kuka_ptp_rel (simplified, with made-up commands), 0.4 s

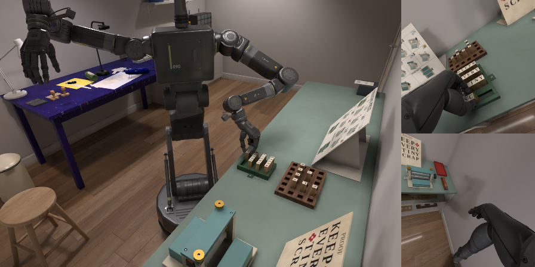R joints 10 107 15 101 102 -74 15, 394 -463 480, 0 0 -100, 100 0 0, 96, tips 15 -12 123, 21 106 124, 4 106 125, -13 107 122, -28 104 102. L joints 46 51 -83 123 17 -98 125, 371 239 68, 10 -7 -99, -64 -77 -1, 9, tips 15 -29 124, 15 -64 125, 7 -42 70, -10 -40 63, -21 -39 57. Torso joints 382. Base. Camera 1251 -73 722, -85 10 -52, 13 99 -3

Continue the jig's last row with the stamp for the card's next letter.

R: PTP_REL {A1 -0.07, A2 0.05, A3 0.03, A4 -0.01, A5 0.03, A6 0.04, A7 0.01}
L: PTP_REL {A1 5.03, A2 3.36, A3 4.71, A4 -7.59, A5 7.34, A6 6.58, A7 -10.95}
L: GRIP(8.7)
L: SET_middle({middle_x 0.1, middle_y 0.7, middle_z 2.6})
L: SET_ring({ring_x 0.0, ring_y 0.7, ring_z 1.0})
L: SET_little({little_x -0.1, little_y 0.2, little_z 1.4})
